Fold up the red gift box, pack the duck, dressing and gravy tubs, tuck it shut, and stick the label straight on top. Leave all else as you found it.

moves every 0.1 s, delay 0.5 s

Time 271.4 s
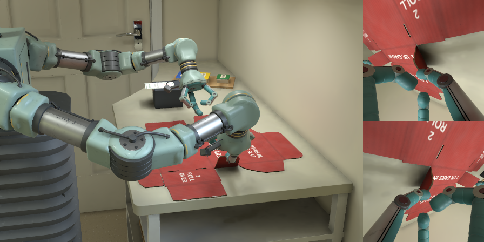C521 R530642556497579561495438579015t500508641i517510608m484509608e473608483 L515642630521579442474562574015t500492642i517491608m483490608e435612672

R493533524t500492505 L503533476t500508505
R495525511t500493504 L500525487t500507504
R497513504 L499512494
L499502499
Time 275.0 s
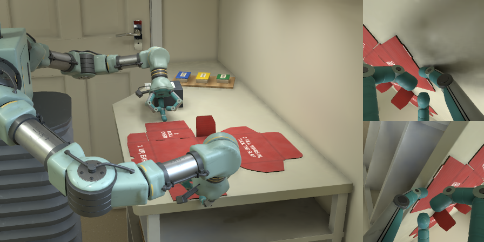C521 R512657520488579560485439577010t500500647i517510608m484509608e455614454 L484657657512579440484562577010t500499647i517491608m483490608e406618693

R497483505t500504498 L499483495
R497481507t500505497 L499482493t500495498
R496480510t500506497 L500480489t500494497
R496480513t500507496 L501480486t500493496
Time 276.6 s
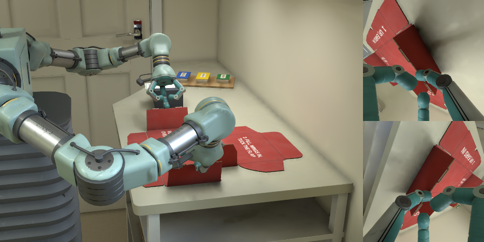C521 R509641534488579560484439577015t500508642i517510608m484509608e460609459 L487642643512579440484562577015t500492641i517491608m483490608e413615690

R496486460t500490506 L480486535t500510506
R484484457t500491505 L468483533t500509505
R461485468t500499500 L452484513t500501500
R442490486t500502498 L441490489t500497498e457507516
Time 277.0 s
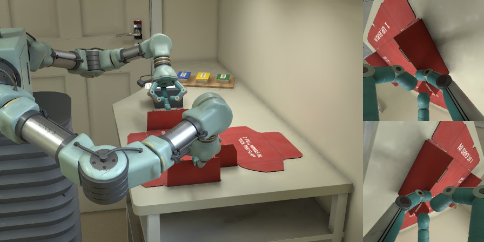C521 R508641537488579560484438577015t500507642i517510608m484509608e460610460 L488641639512579439485562577014t500493642i517491608m483490608e414615690

R435502508t500504498 L443503466
R441515522t500502499 L455515457
R459527526 L473527461
R477532521e494525504 L488532471
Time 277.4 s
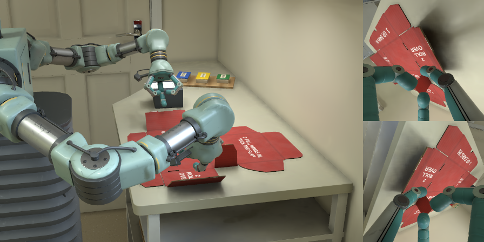C521 R506637525488579560484439577012t500496649i517510608m484509608e453606450 L481637650512579439484562577013t500504649i517491608m483490608e404611697

R490523513e499518506 L496524484
R496512506
hold
hold
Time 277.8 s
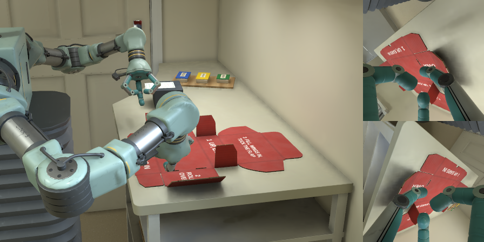C521 R484640528488579560484439578010t500500647i517510608m484509608e444609443 L461640638513579440484561577010t500500647i517491608m483490608e393617698

L499499500
hold
hold
L500499500
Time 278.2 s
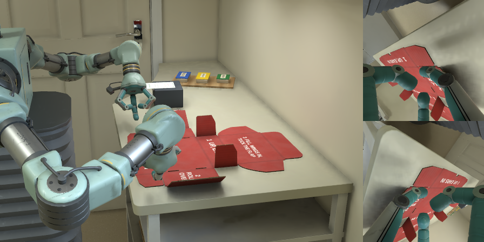C521 R482646532488579560484439577010t500500647i517510608m484509608e444614444 L461646634512579439484562577010t500500647i517491608m483490608e392621697

R500499499 L500500500
hold
hold
hold
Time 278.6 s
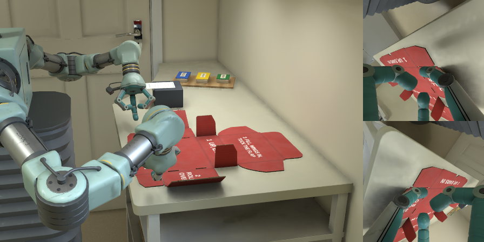C521 R481646532488579560484439577010t500500647i517510608m484509608e444614444 L461646634512579439484562577010t500500647i517491608m483490608e392621697

R498512502 L498512500
R496524503 L497524500
R496531504 L497530499
R497525503 L498525498
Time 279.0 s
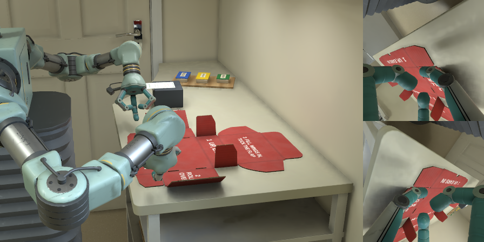C521 R482647531488579560484439577010t500500647i517510608m484509608e444613444 L461647634512579439484562577010t500500647i517491608m483490608e392621697

R497515507 L500514494
R497506510 L501506490
R497501509 L501500491
R498499505
R498496503 L500496497
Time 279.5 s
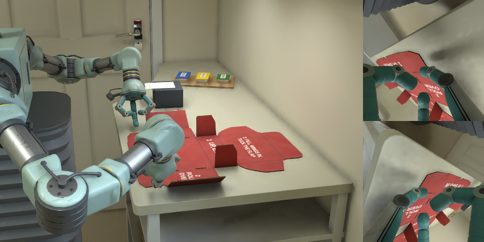C521 R481655533488579560484438577010t500500647i517510608m484509608e442617444 L460656634512579439484562577010t500500647i517491608m483490608e390625696

R498492503 L500492497
R498487504 L500487496
R498482505 L500482494
R497478508t500504498 L500478490t500496498
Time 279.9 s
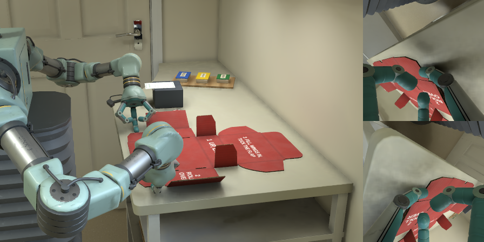C521 R481657535488579560484439577010t500500647i517510608m484509608e443619446 L461657632512579440484562577010t500500647i517491608m483490608e391626695

R495475512t500505497 L501475486t500495498
R494475519t500507496 L502475480t500493497
R493477525t500508496 L504477474
R491483532t500506497 L505483466t500493497
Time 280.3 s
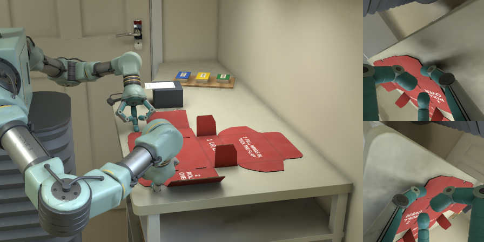C521 R481655536488579560484439578012t500496649i517510608m484509608e444618446 L461655631512579440484561577012t500503648i517491608m483490608e392625695

R491488536t500501500 L506489462
R490494539 L507495460t500502502
R489501541 L507501459t500504503
R489511543 L507511457t500506504
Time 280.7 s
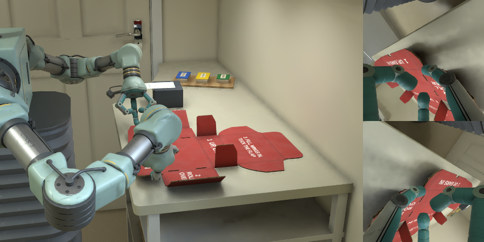C521 R480645540489579560484439578012t500503644i517510608m484509608e448616449 L462645627513579440484561577012t500497645i517491608m483490608e398623694

R489521542 L507520457t500508506
R491530535t500493505 L506530465t500509506
R494533524t500492505 L504534475t500508504
R496525512t500491505 L501526487t500507503
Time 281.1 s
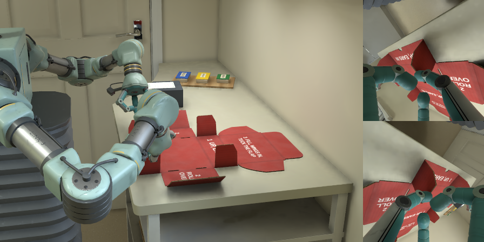C521 R477642553488579560484438577016t500510640i517510608m484509608e455618458 L465642613512579439484562577017t500489640i517491608m483490608e407625688

Rt500492504 Lt500507503
L499502499t500505502
R499498499 L499497500
R499482496 L498482504
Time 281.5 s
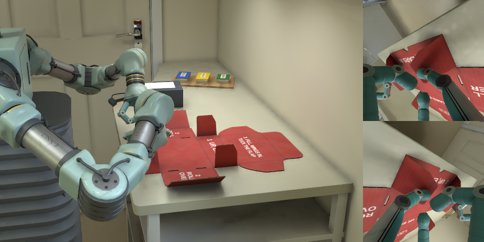C521 R474651566487579560484439577012t500503645i517510608m484509608e458626467 L467651601512579439484562577011t500498646i517491608m483490608e413633680

R501463490 L497463510
R503448479t500498501 L495449521
R505445469t500501499 L492445531t500499500
R507447460t500504498 L490446539t500496498
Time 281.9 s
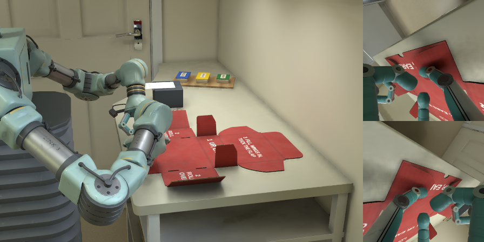C521 R474654567488579560484438577010t500500647i517510608m484509608e457627468 L467654600512579439484562577010t500500647i517491608m483490608e412634679

R507451459t500504498 L490450541
R505466470 L492466529
R502482485 L496483515
R500495496
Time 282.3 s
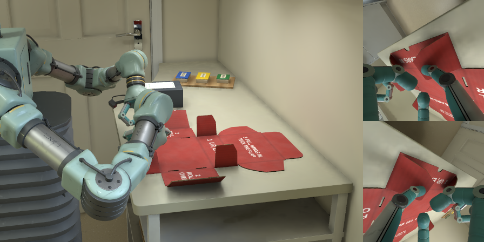C521 R475640561488579560484439577013t500496649i517510608m484509608e459619464 L466640606512579440484562577013t500504649i517491608m483490608e414626684

Lt500499500
hold
hold
hold
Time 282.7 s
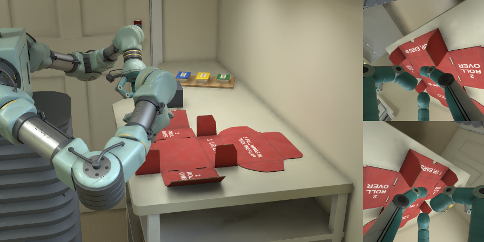C521 R477627550488579560484438577010t500499647i517510608m484509608e457610456 L464627617512579439484562577010t500501647i517491608m483490608e410617691

R498499500 L498498499
L497498499
hold
hold
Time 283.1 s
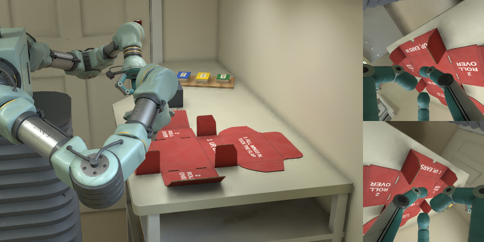C521 R478627549488579560484438577010t500499647i517510608m484509608e457610456 L464627617512579439484562577010t500500647i517491608m483490608e410617691

L499499500
hold
hold
Lt500504501i500499504m499500504
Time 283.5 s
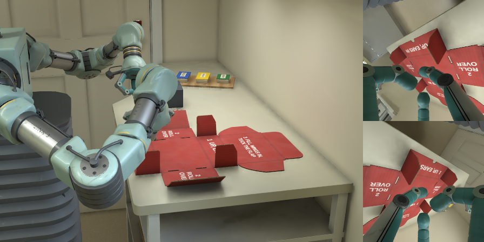C521 R477627549488579560484439577010t500499647i517510608m484509608e457610456 L464627617512579439484562577010t500500647i517491608m483490608e410617691

Lt500524507i508495521m492495521
Lt500552507i529483537m471483537
Lt500570500i543475534m457475534
Li545474517m455474517
Lt500531493m471483503
Lt500514495i514492498m486492498
Lm495497499
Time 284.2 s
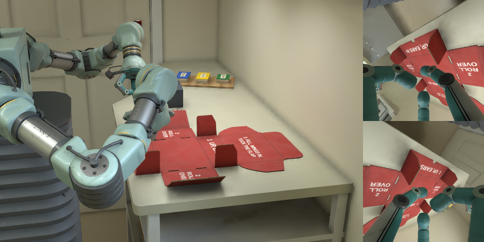C521 R477627550488579560484439577010t500499647i517510608m484509608e457610456 L464627617512579439484562577025t500514652i520488621m480488621e410617691

hold
Rt500496501i500500504m499501504
Rt500477507i508505521m492505521
Rt500453508i529516537m471517537
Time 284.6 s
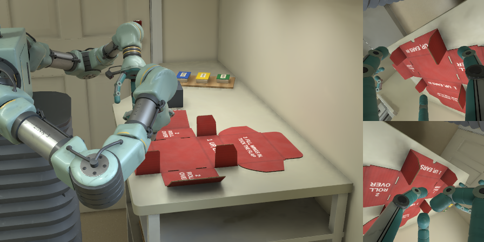C521 R477627550488579560484439577010t500499647i517510608m484509608e457610456 L464627617512579439484562577142t500578648i569460647m431460647e410617691

Rt500435501i543525533m457525533
Rt500443494i545526517m454526517
Rt500463491
Ri514508498
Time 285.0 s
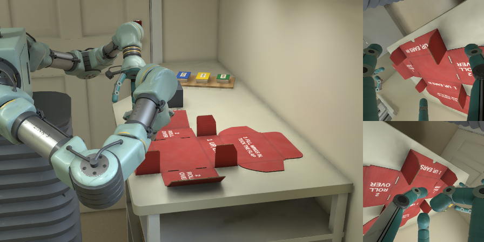C521 R477627550488579560484439577016t500493649i518510615m482510615e457610456 L464627617512579439484562577142t500582647i571459647m429459647e410617691

Ri505503499
hold
R500499502498500500500t500509500i492495500m507496500 L498499499t500492500i493504500m507504500
R502499506494500499500t500514500i489494500m510494500 L496499497498500499500t500488500i490506500m511506500
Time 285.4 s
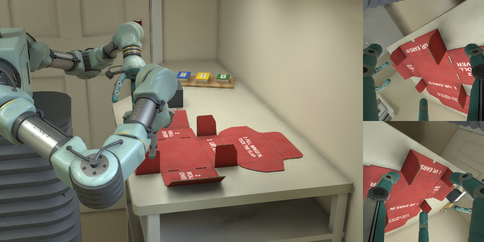C521 R477627550488579560484439577137t500424649i566538647m433538648e457610456 L464627617512579439484562577142t500582647i571459647m429459647e410617691

R505499513489500498500i490494500m509495500 L494500495495500498500i490506500m510506500
R508500518485500497500t500508500i490495500m509495500 L492500493492500498500t500492499i491505499m509505499
R510500522482500496500t500505500i490494500m509495500 L491501492491500498500t500494500i491505500m510505500
R511500523480500495500t500504500i491495500m509495500 L491500491491500498500t500495500i490506500m510506500
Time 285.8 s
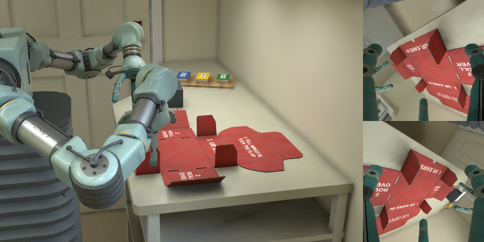C521 R477627550488579560484439577142t500419646i571541646m430540647e458610457 L464627617512579439484562577142t500582647i571459647m429459647e410617691

R511500523480500495500t500505500i496498500m503498500 L491500491491500498500t500494500i490506500m510506500e489521495
R510500522480501495500t500507500i498499500m503498500 L491500491490500498500t500493500i490506500m510506500
R510501522481501496500t500499500i495497500m504498500 L490500490490501498500t500492500i491505500m509505500
R510501522481501496500t500508501i482489499m517490499 L490500490490501498500t500492500i496502500m504502500
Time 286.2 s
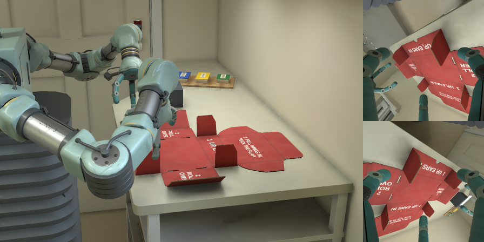C521 R480628554489586549483450585117t500434647i557533647m442533647e466604466 L462627615513575435485567573118t500568647i557467647m443467647e407621691

R512503525481500496500t500502500i500499500m501499500 L490500490491500498500t500492500i496502500m503502500
R515506528483500496500t500512499i491495499m511494499 L491501490491500498500t500491500m502501500
R517512532487500496500t500499499i509505500m493504500 L491501490491500498500t500500499i495503500m505503500
R518517532492500498500 L491501490490500498500t500490499i483510497m517510497
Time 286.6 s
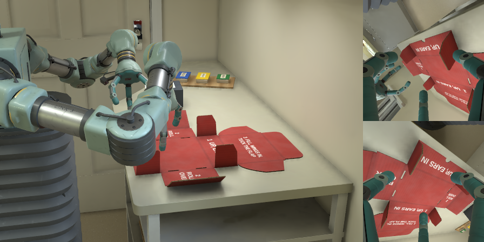C521 R485629562495597524481475595102t500440647i550529647m449529647e475593482 L459628611515565426487576564092t500559647i545474647m456474647e403628689

R517521532i508505500 L491502490491500498500t500497500i497502500m503502500
R517523530 L491504489491500498500i504498500m496498500
R515528526 L492508490492500498500
R511533520 L494513491492500498500
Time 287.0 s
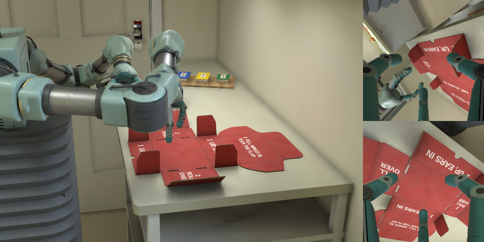C521 R489631570498600505481495598084t500447647i542524646m458524647e480585501 L456628608516557420489582556081t500550647i541476647m459476647e398634688

R507534513 L496517493494500499500
R503532506 L499519494
R500527501 L501519496
R499524499 L502520497500500500500
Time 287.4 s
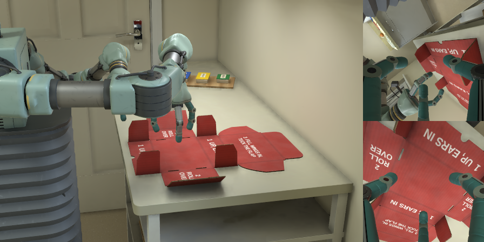C521 R496638581499600500481500598098t500443647i549528647m451528647e480588514 L453629605517547414491588546072t500546647i537479646m463479646e392641685

R499521498 L502518498
R499518499 L501516498
R499514499 L500510499
Rm499501500 L500506499500500500500
